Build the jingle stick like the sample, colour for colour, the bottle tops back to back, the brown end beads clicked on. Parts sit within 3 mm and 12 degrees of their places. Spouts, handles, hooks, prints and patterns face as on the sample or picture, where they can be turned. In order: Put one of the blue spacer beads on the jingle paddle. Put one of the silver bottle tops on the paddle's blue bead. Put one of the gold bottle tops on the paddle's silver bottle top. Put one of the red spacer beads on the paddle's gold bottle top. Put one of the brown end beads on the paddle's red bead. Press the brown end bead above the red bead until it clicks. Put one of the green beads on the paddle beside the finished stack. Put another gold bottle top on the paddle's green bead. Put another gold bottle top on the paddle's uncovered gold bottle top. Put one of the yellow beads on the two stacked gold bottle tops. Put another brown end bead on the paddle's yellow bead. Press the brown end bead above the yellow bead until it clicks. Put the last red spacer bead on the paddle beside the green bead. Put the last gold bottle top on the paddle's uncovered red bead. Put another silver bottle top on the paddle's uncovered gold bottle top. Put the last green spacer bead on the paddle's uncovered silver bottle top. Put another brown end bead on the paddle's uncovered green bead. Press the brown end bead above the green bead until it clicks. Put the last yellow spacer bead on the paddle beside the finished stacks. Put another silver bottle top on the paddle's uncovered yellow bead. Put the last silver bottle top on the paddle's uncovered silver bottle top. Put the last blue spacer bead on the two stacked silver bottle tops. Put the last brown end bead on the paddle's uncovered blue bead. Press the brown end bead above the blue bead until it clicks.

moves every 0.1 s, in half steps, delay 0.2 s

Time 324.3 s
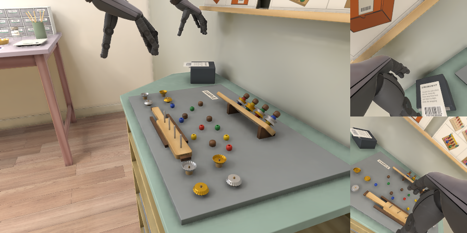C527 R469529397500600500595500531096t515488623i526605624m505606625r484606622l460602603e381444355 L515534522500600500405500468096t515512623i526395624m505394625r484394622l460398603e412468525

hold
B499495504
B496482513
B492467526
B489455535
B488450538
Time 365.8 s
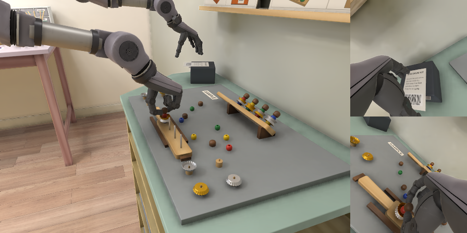C527 R489574402500600500588500547008t514529609i522559610m505545565r488542558l473538553e396498366 L512556516500600500410500456096t515512623i526395624m505394625r484394622l460398603e409489505

Rt501497500m500499507r500499506l500499505
Rt501500500m500500506r500499506l500499504
Rm500500504l500500503
R498500501t500501500
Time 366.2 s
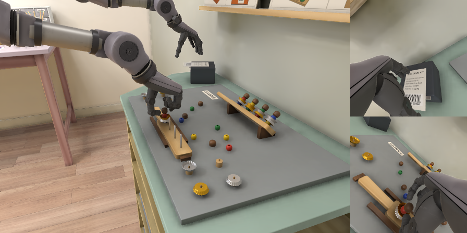C527 R489574402500600500588500547017t515523609i523568610m505543571r489540563l473537557e396498366 L512555516500600500410500456096t515512623i526395624m505394625r484394622l460398603e409489505

R491498511m500500501r500500501
R482498516m500500501
R477502510501498502500
R477506498
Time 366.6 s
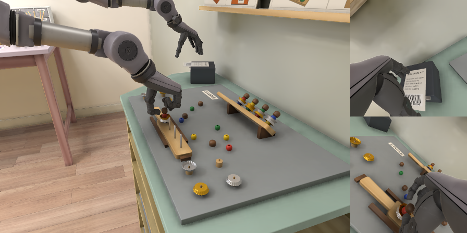C527 R488574403500600500588500547016t516524609i523568610m505543574r489540566l473538559e395498367 L512555516500600500410500456096t515512623i526395624m505394625r484394622l460398603e409489505

R485510495500500500500
R489514496
R492520499
R489524496m500500502
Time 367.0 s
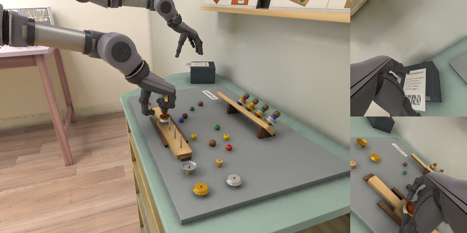C527 R485575403500600500588500548016t516524609i523568610m505543573r489540566l473538559e392498367 L512555516500600500410500456096t515512623i526395624m505394625r484394622l460398603e409489505

R485530495
R481534493m500501504
R479536492m500500506
R479534492
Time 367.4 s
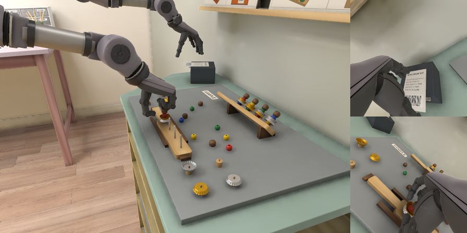C527 R485575404502600500588498548016t516525609i523568610m505544570r489540566l473538559e391498368 L512555516500600500410500456096t515512623i526395624m505394625r484394622l460398603e409489505

Rm500499508
Rm500499509
hold
Rm500500510
R479532492t500501500i500498500m500500507
R486514493t500502499i500498499m500500504
R495492497t500504498i499496498m500500501r500500497l500500498
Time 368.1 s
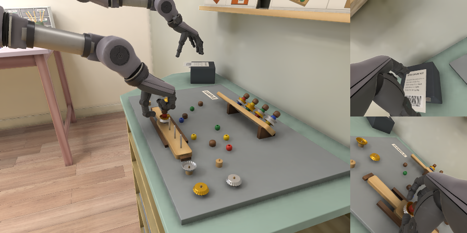C527 R485576404504600500587497548016t516525609i523568610m505543570r489540566l473538559e391498368 L512555516500600500410500456096t515512623i526395624m505394625r484394622l460398603e409489505

R507470496501500507500t501504499i500496499m500500497
R526452496500496503500t500503499i500497499m500500497r500500497l500500497
R559458491500490500500t500498501i500502501m500500503r500500502l500500502
R583484486501486502500r500500503
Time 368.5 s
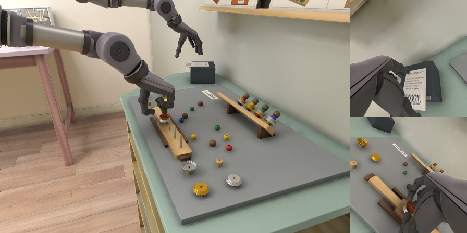C527 R485573403500600500588500548011t516528607i523564608m505543572r489540564l473538558e392498366 L511556516500600500410500456096t515512623i526395624m505394625r484394622l460398603e409489505

R598510481501484502500
R598526481500484500500
R595534484500482500500
R595538484500482500500
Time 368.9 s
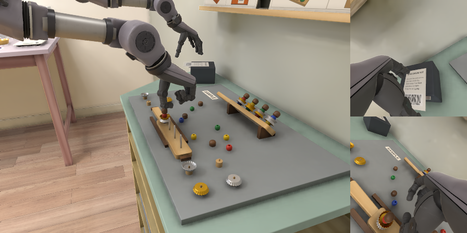C527 R500569400499600500583500556013t516526608i523566609m505543574r489540566l473538559e407496363 L512555516500600500410500456096t515512623i526395624m505394625r484394622l460398603e409489505

R585534485499486498500
R570532486499488498500
R549526492499490498500
R533520495
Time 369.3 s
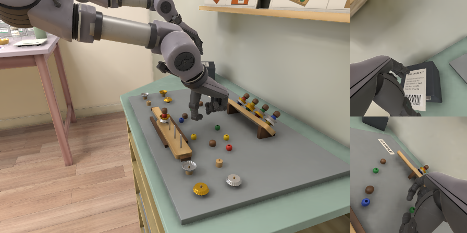C527 R519576397499600500576500565014t516526608i523566609m505543575r489540566l473538560e428497372 L512555516500600500410500456096t515512623i526395624m505394625r484394622l460398603e409489505

R516512497500498500500
hold
hold
hold
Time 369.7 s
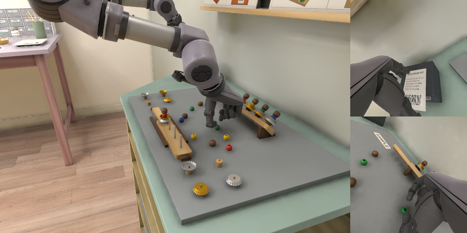C527 R527580396500600501573500569014t516526608i523566609m505543575r489540566l473538560e439496379 L512555516500600500410500456096t515512623i526395624m505394625r484394622l460398603e409489505

hold
hold
R500514500t500504500i500497500
R498524501t500505500i500495500
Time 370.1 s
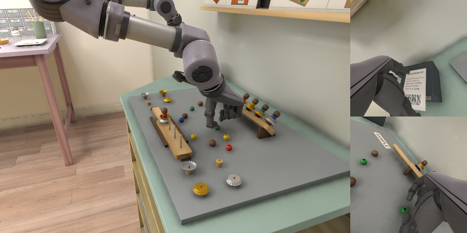C527 R527580396500600500573500569014t516526608i523566609m505543575r489540566l473538560e439496378 L512555516500600500410500456096t515512623i526395624m505394625r484394622l460398603e409489505

R498524501
R500516500t500503500i500495500
R500508497497500500500i500495500
R500502500t500502500i500495500
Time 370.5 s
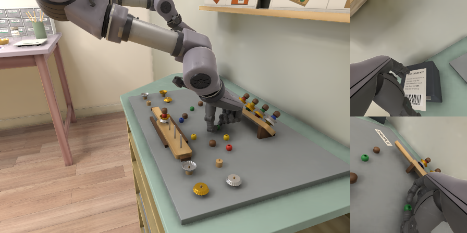C527 R526584396500600501573500569007t516530608i522562609m505543575r489540566l473538560e441495381 L512555516500600500410500456096t515512623i526395624m505394625r484394622l460398603e409489505

Rt500502500i500495500
Rt500500499i500499499m500500499
Rt501503498i500498498m500500497r500500498l500500498
Ri500498498r500500497
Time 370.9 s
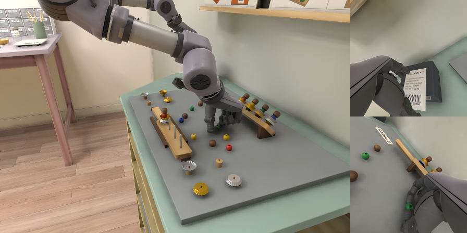C527 R527585396500600499573500569004t516532609i522557610m505543575r489540566l473538560e441496382 L512555516500600500410500456096t515512623i526395624m505394625r484394622l460398603e409489505

R500498500t501505499i500496499m500500497l500500497
R502494499t500504499m500500497r500500497
R502486499m500500497r500500497l500500498
R497480500i500495498m500500497l500500498
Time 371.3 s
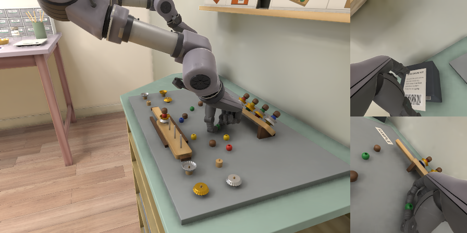C527 R526585396500600499573500569003t516532608i522557609m505543571r489540563l473538557e441496382 L512555516500600500410500456096t515512623i526395624m505394625r484394622l460398603e409489505

R480478496m500500497r500500497l500500498
R459476493
R433474490t501504499m500500497r500501498l500501498
R416468489
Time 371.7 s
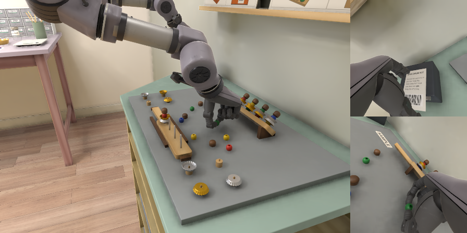C527 R524581395500600499573501569003t515532608i522557610m505543567r489540560l473538555e437496378 L512555516500600500410500456096t515512623i526395624m505394625r484394622l460398603e409489505

R406466487
R407468485m500501499r500501499l500501499
R416474489
R428480491
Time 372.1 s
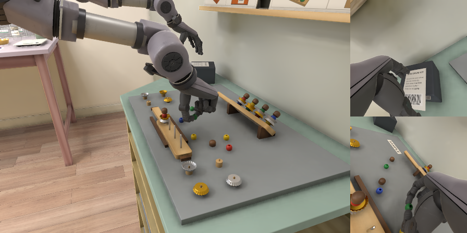C527 R507574393500600499573501569003t515532608i522557610m505543565r488541558l473539553e420495364 L512556516500600500410500456096t515512623i526395624m505394625r484394622l460398603e409489505

R447492494
R466502495
R485504498
hold
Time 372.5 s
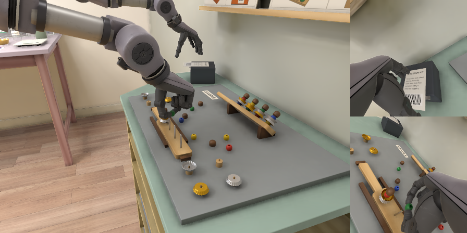C527 R494571391500600499573501569003t515532608i522557610m505544564r488542557l472539552e407489353 L512556516500600500410500456096t515512623i526395624m505394625r484394622l460398603e409489505

hold
hold
R497502500
R496502501
R497504500
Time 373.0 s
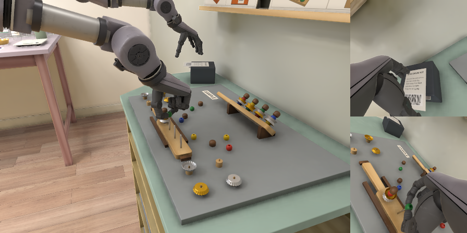C527 R493571391500600499573501569003t515532608i522557610m505544564r488542557l472539552e406488352 L512555516500600500410500456096t515512623i526395624m505394625r484394622l460398603e409489505

R501504502
R504504502
R504506502
R503508500
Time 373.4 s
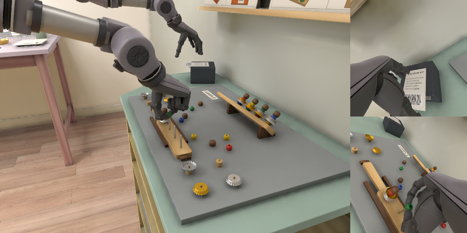C527 R492572391500600499573501569003t515532608i522557610m505544564r488542557l472539552e406489352 L512556516500600500410500456096t515512623i526395624m505394625r484394622l460398603e409489505

R500510500
R500518500
R499528498
R498532501
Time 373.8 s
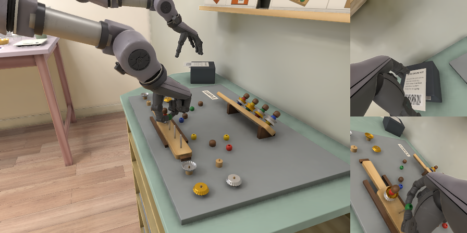C527 R493574391500600499573501569003t515532608i522557610m505544564r488542557l472539552e406490353 L512555516500600500410500456096t515512623i526395624m505394625r484394622l460398603e409489505

R498530501
R500522500
R500514500
R500506500
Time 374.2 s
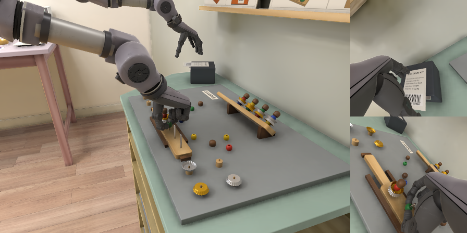C527 R492580391500600499573501569003t515532608i522557610m505544564r488542557l472539552e407493357 L512555516500600500410500456096t515512623i526395624m505394625r484394622l460398603e409489505

hold
hold
Rt501503499i500497498
R500502500t500501500i500499500
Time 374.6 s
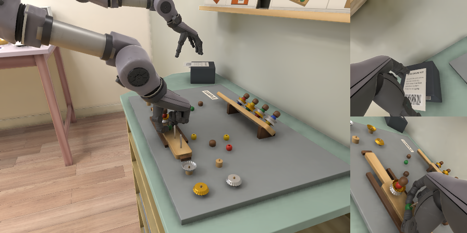C527 R492581391500600499573501569003t515532608i522557610m505544564r488542557l472539552e407494359 L512555516500600500410500456096t515512623i526395624m505394625r484394622l460398603e409489505

Rt500499500i500501500
hold
Rt500499500i500501500
Rt500499500i500501500
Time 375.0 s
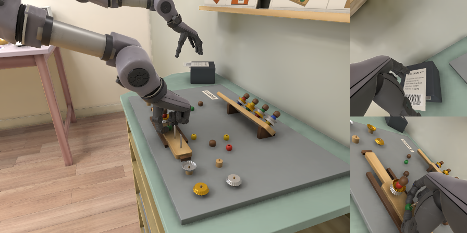C527 R493582391500600499573501569005t515531608i522558610m505544564r488542557l472539552e407494359 L512555516500600500410500456096t515512623i526395624m505394625r484394622l460398603e409489505

R500490500t500497500i500503500
R500478500t500493500i501508500m500499503r500499502l500499502
R500456506t500491500i501511499m500499506r500499505l500499504
R500440518t500490501i501512499m500499507r500499506l500499505
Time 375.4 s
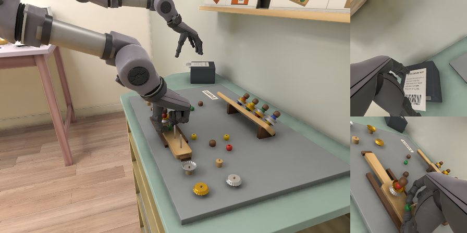C527 R492580391500600499573501569008t515529608i522560610m505544564r488542558l472539552e407494359 L512555516500600500410500456096t515512623i526395624m505394625r484394622l460398603e409489505

R498440549503502500500t501492500i501509500m500500506r500499506l500499505
R496454581503504500500t501496500m500500504
R494482606500504500500
R495506610500504500500i500501500r500500501
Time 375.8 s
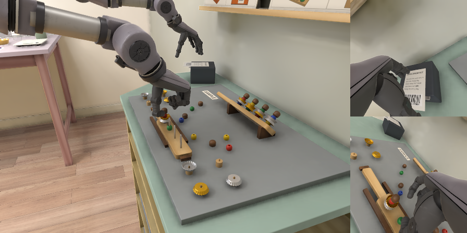C527 R492569397500600500573500568025t515518609i523573609m505543572r489540564l473538558e405491355 L512556516500600500410500456096t515512623i526395624m505394625r484394622l460398603e409489505

R495520613500506500500m500500501
R495524613500506500500
R497526612500504500500
R497526606500504500500
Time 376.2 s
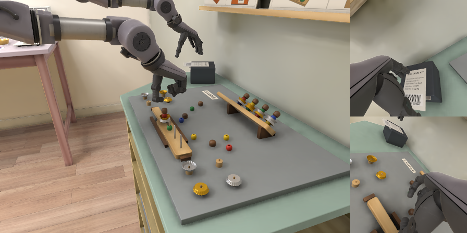C527 R491570420500600500576500565026t516518608i523574610m505543574r489540566l473538559e400502375 L512555516500600500410500456096t515512623i526395624m505394625r484394622l460398603e409489505

R496528596500504500500
R494530582
R496532556500502500500
R499528533
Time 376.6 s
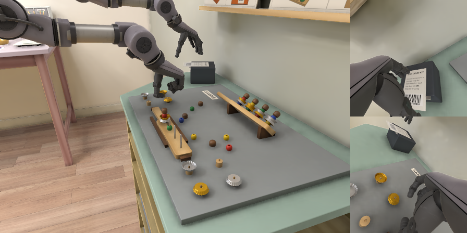C527 R490576441500600500578500563026t516518608i523575610m505543574r489540566l473538559e398508400 L512555516500600500410500456096t515512623i526395624m505394625r484394622l460398603e409489505

R499518514
hold
R499502498
hold
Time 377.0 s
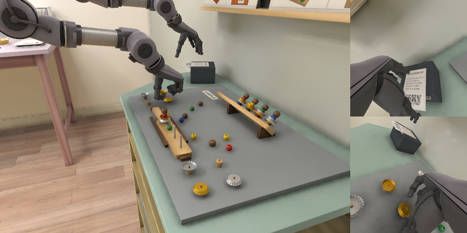C527 R490581448500600500578500562026t516518608i523575610m505543574r489540566l473538559e399509409 L512555516500600500410500456096t515512623i526395624m505394625r484394622l460398603e409489505

hold
hold
R502510499t500505500i500496500
R502520499t500507500i500495500
R502518499i500495500
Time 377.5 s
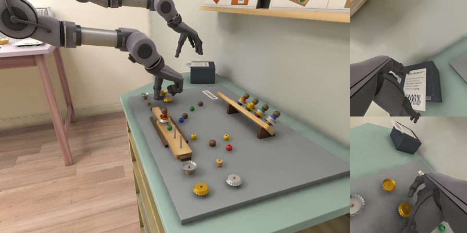C527 R490581447500600500578500562026t516518608i523574610m505543574r489540566l473538559e399509409 L512555516500600500410500456096t515512623i526395624m505394625r484394622l460398603e409489505

Ri500495500
R500500500i500495500
Ri500495500
Rt500501500i500495500
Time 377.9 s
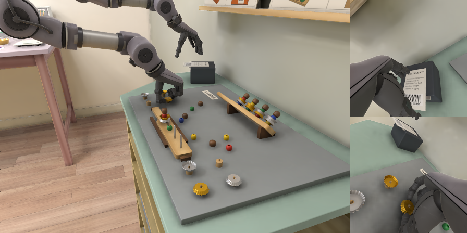C527 R490584447500600500578500562016t516525609i523568610m505543574r489540566l473538559e400509409 L512555516500600500410500456096t515512623i526395624m505394625r484394622l460398603e409489505

Rt500503500i500495500
Rt500499500i500499500
Rt500502499i500498498m500500499r500500499
Rt500503498i500497497m500500497r500500497l500500497
hold
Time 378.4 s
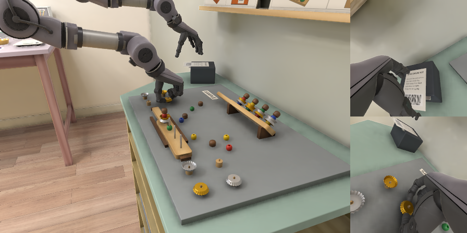C527 R490584447500600500578500562014t516525609i522564610m505543574r489540566l473538559e400509409 L512555516500600500410500456096t515512623i526395624m505394625r484394622l460398603e409489505

R500498500t500504499i499495499m500500497r500500497
R500494500m500500497r500500497l500500498
R500488500m500500497l500500498
R500484497m500500497r500500497l500500498
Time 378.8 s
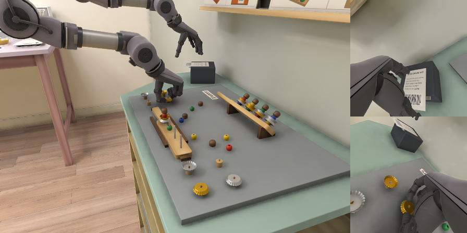C527 R490584447500600500578500562012t515526608i522563609m505543571r489540562l473538556e400509409 L512555516500600500410500456096t515512623i526395624m505394625r484394622l460398603e409489505

R500476479
R500470457t501504499m500500497r500501498l500501498
R502468429500502500500
R505468408
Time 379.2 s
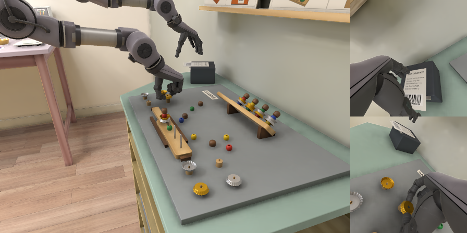C527 R490579445500600500578500562012t515526608i522563610m505543567r489540559l473538554e399509407 L512555517500600500410500456096t515512623i526395624m505394625r484394622l460398603e409489505

R506470397m500501498r500501499l500501499
R504470395
R504470395
R504472398
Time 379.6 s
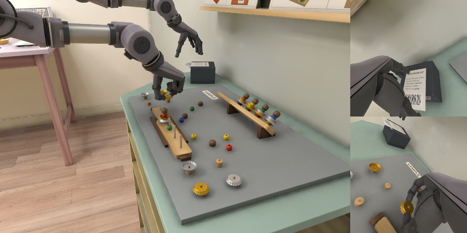C527 R491573426500600500579500562012t515526608i522563610m505544565r488541558l473539552e398507390 L512555516500600500410500456096t515512623i526395624m505394625r484394622l460398603e409489505

R504474395
R504480395
R502496405
R502514424
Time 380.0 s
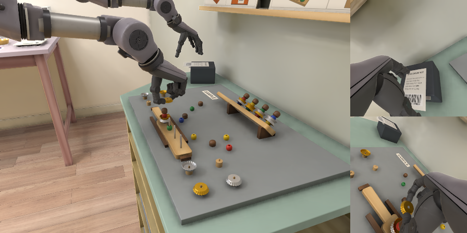C527 R492567405500600500579500562012t515526608i522563610m505544564r488542558l472539552e400498365 L512555516500600500410500456096t515512623i526395624m505394625r484394622l460398603e409489505

R500528452
R502532475
R500522494
R500508500
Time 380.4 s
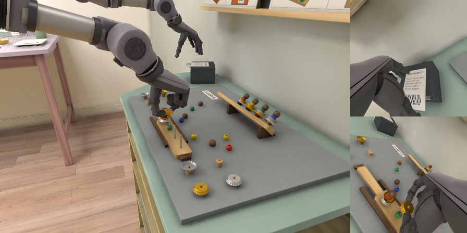C527 R492570391500600500579500562012t515526608i522563610m505544564r488542558l472539552e404489352 L512556516500600500410500456096t515512623i526395624m505394625r484394622l460398603e409489505

hold
hold
R502508499
R503514500
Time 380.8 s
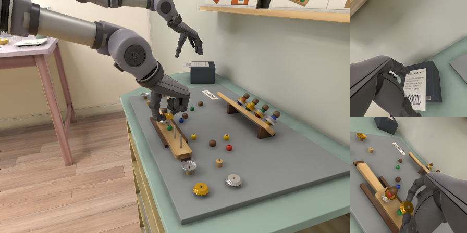C527 R492572391500600500579500562012t515526608i522563610m505544564r488542558l472539552e404490353 L512556516500600500410500456096t515512623i526395624m505394625r484394622l460398603e409489505

R504516499
R503514500
R502520499
R500528500
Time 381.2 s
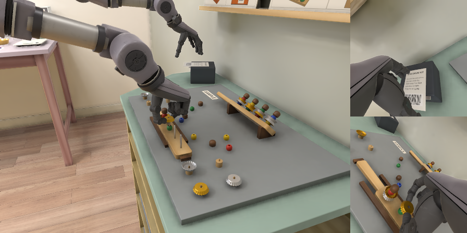C527 R493575391500600500579500562012t515526608i522563610m505544564r488542558l472539552e404491355 L512555516500600500410500456096t515512623i526395624m505394625r484394622l460398603e409489505

R498524501
R498514501
R500506500
hold
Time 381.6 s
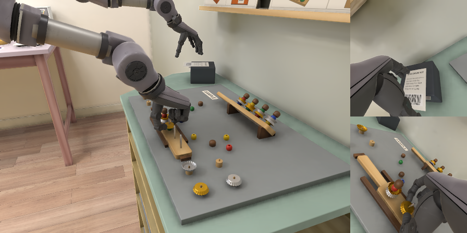C527 R493579391500600500579500562012t515526608i522563610m505544564r488542558l472539552e405493358 L512555516500600500410500456096t515512623i526395624m505394625r484394622l460398603e409489505

R500500500
hold
Rt502503499i500497498
Rt501501500i500499500
R500502500t500499500i500501500
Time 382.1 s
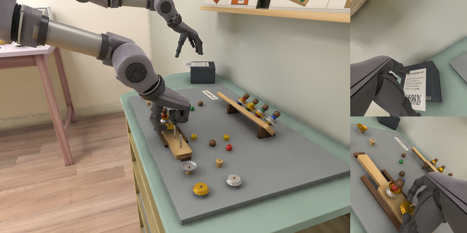C527 R493580391500600500579500562012t515526608i522563610m505544564r488542558l472539552e405494359 L512555516500600500410500456096t515512623i526395624m505394625r484394622l460398603e409489505

hold
Rt499499500i500501500
Rt500499500
Rt500496500i500503500
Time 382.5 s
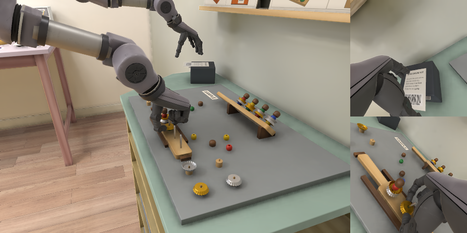C527 R493580391500600500579500562014t516525609i522564610m505544564r488542558l472539552e405494359 L512555516500600500410500456096t515512623i526395624m505394625r484394622l460398603e409489505

Rt500493500i501508499m500499503r500499502l500499502
R500498500t500493500i501510500m500500506r500499505l500499504
R500490500t500496500i501507500m500499507r500499506l500499505
R500478500t500499500m500500506r500499506l500499505
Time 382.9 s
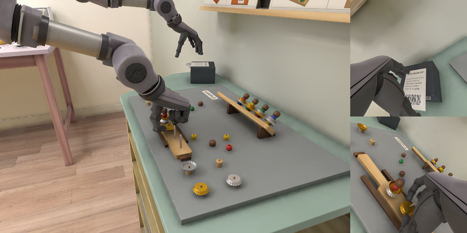C527 R493580391500600500579500562019t515521609i523567610m505544565r488542558l473539552e405494359 L512555516500600500410500456096t515512623i526395624m505394625r484394622l460398603e409489505

R500456506499498498500m500500504
R499438520499496498500t500501500m500500503
R494438553500490500500r500500501l500500501
R493454586501484502500
